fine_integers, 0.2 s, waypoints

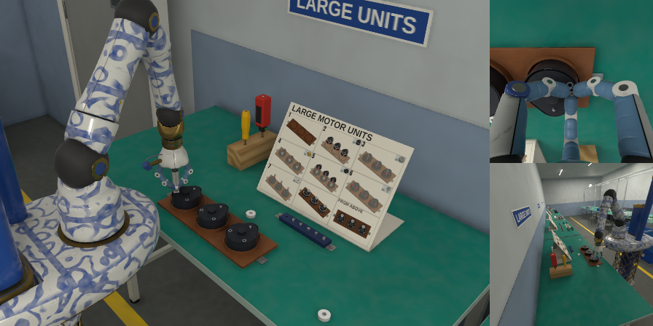R 389 148 58, 0 0 -100, 51 86 0, 7, tips 0 -11 132, 10 6 133, -10 5 132. Base. Camera -292 -869 871, 59 62 -51, 73 -69 1
38948,14792,5783,-8351,-30231,-52,672,0,-1106,13228,1031,550,13263,-1009,515,13249,0,0,0

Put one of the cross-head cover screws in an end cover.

38869,14668,5475,-8361,-30220,-27,476,0,-1110,13212,894,513,13248,-891,548,13221,-41,-34,0
